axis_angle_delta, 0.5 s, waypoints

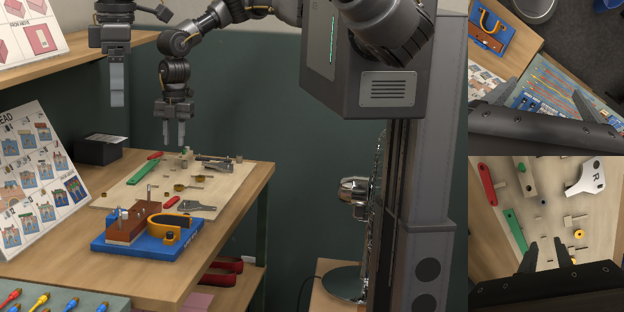R 403 -543 113, 1 2 -100, -92 40 0, 32. L 572 272 422, 0 0 -100, 0 100 0, 110. Base. Camera 580 1498 665, -17 -95 -28, -99 16 3

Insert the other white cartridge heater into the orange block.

right position: -5.1 -15.4 -1.9; rotation: -0.93 0.26 -0.27 1.0
left position: 0.0 0.0 0.0
base: 0.0 0.0 0.0
